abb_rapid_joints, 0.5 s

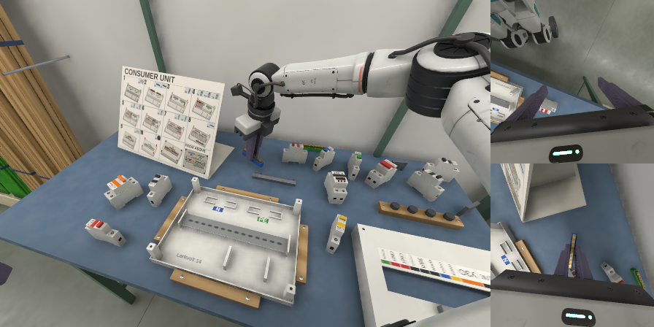R joints 105 27 -118 70 -75 65 15, 624 -200 63, 20 4 -98, 40 -92 5, 13. L joints 115 77 -98 119 103 -102 43, 360 353 163, 0 0 -100, 0 100 0, 128. Torso joints 346. Base. Camera 150 -26 472, 71 -23 -67, -30 -95 0
T_ROB_R: MoveAbsJ [104.9,27.2,-118.0,69.5,-75.3,65.4,14.7], vmax, fine, tool0;
T_ROB_R: g_MoveTo 12.8;
T_ROB_L: MoveAbsJ [115.4,76.9,-98.2,118.9,103.2,-101.7,42.9], vmax, fine, tool0;
T_ROB_L: g_MoveTo 128.0;
Set_torso [346.1];
Set_base [0.0,0.0,0.0];

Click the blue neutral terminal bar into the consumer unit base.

T_ROB_R: MoveAbsJ [109.0,25.3,-117.4,92.8,-82.8,61.0,16.3], vmax, fine, tool0;
T_ROB_R: g_MoveTo 0.0;
